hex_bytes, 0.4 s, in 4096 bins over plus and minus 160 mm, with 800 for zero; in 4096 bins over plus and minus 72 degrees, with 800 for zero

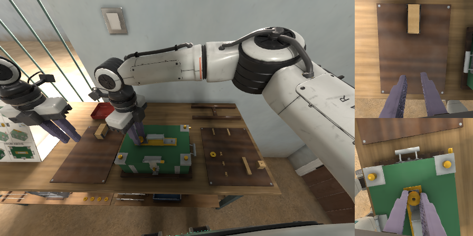R -147 385 263, 0 100 0, 32 0 95, 23. L -391 365 250, 0 100 -1, 99 0 15, 28. Base. Head -6 46. Camera 1317, 0 72 70, 100 0 0

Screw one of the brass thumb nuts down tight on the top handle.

8018058027FF7FFD2FFF9800800800800800800C82800800800800800
